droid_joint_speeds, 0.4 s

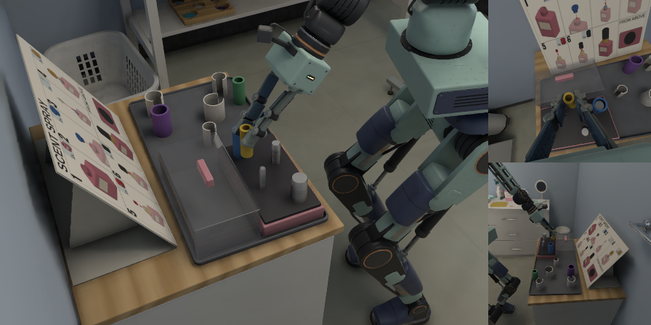R joints -82 20 -55 135 -44 -7 -116, 474 228 157, 60 18 -78, 29 -96 0, 22. Torso joints 332. Camera 560 975 803, -7 -72 -69, -99 13 -3

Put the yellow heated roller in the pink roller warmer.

[-0.32, 0.02, -0.11, 0.02, 0.14, 0.08, 0.03, 0.89, 0.000]
